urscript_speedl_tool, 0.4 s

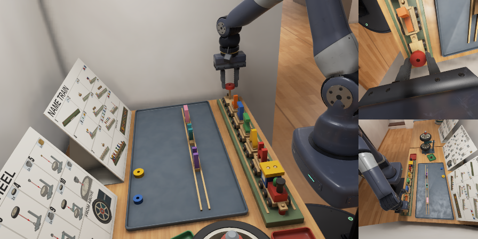R 143 493 1032, 0 100 1, -100 0 -9, 37. Base. Camera 601, -5 52 85, 99 10 0

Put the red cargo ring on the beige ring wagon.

speedl(in_tool([0.000, 0.000, 0.022, 0.00, 0.00, 0.00]), a=5)
rq_move(192)
set_base([0.000, 0.000, 0.000])
